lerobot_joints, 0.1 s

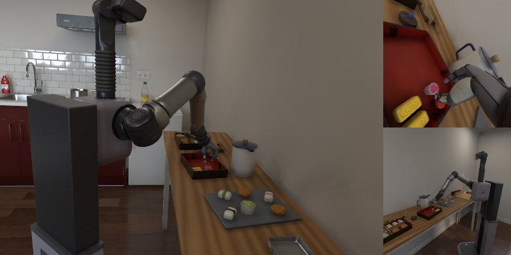R joints 123 2 16 92 80 28 -66, 587 -102 72, 0 0 -100, 95 -33 0, 18, tips 13 17 105, 13 61 106, 5 36 62, -8 34 55. Torso joints 820. Base. Camera -506 -752 557, 79 56 -25, 59 -81 7
{"j1.pos": 123.4, "j2.pos": 2.2, "j3.pos": 16.0, "j4.pos": 92.5, "j5.pos": 79.6, "j6.pos": 27.7, "j7.pos": -65.8, "grip.pos": 23, "thumb_x.pos": 12.6, "thumb_y.pos": 17.5, "thumb_z.pos": 104.7, "index_x.pos": 12.6, "index_y.pos": 60.7, "index_z.pos": 105.8, "middle_x.pos": 4.8, "middle_y.pos": 36.1, "middle_z.pos": 61.7, "ring_x.pos": -8.3, "ring_y.pos": 33.7, "ring_z.pos": 55.2, "t1.pos": 819.6, "forward.pos": 0.0, "left.pos": 0.0, "turn_left.pos": 0.0}

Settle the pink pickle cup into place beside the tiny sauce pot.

{"j1.pos": 123.0, "j2.pos": 2.2, "j3.pos": 15.9, "j4.pos": 91.9, "j5.pos": 78.9, "j6.pos": 26.7, "j7.pos": -66.6, "grip.pos": 23, "thumb_x.pos": 12.8, "thumb_y.pos": 17.3, "thumb_z.pos": 104.7, "index_x.pos": 12.5, "index_y.pos": 60.7, "index_z.pos": 105.8, "middle_x.pos": 4.7, "middle_y.pos": 36.2, "middle_z.pos": 61.8, "ring_x.pos": -8.3, "ring_y.pos": 33.8, "ring_z.pos": 55.0, "t1.pos": 819.6, "forward.pos": 0.1, "left.pos": -0.1, "turn_left.pos": 0.0}
